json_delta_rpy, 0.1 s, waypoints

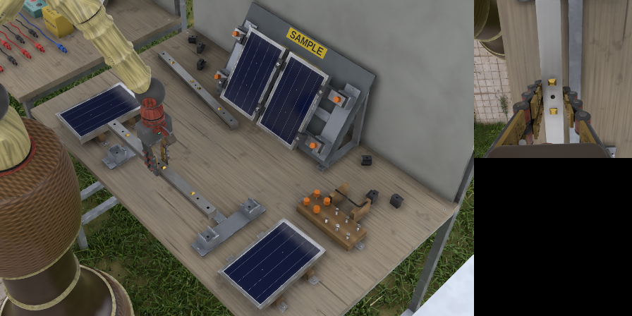R 273 -355 119, 1 2 -100, 95 -31 0, 29. Base. Camera -705 -1176 1475, 60 34 -73, 49 -87 0

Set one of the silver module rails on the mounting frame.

{"arm": {"position": {"x": -29.1, "y": -16.3, "z": -5.2}, "rotation": {"roll": -0.7, "pitch": 0.2, "yaw": -0.4}, "grip": 0.00}}
